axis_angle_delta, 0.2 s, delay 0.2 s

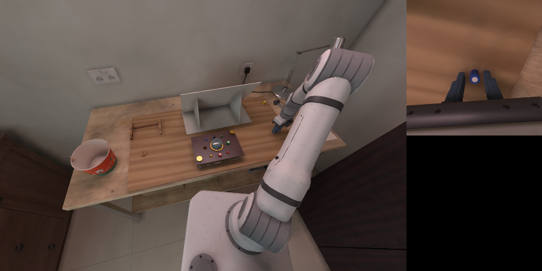R 576 -235 851, 1 0 -100, 57 -82 0, 32. Base. Head 5 54. Camera -3 156 1543, 58 5 -81, 8 -100 0

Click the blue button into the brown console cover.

position: 0.0 0.0 0.0; rotation: 0.96 -0.11 -0.25 0.1; gripper: 0.0
base: 0.0 0.0 0.0
head: -0.1 0.0
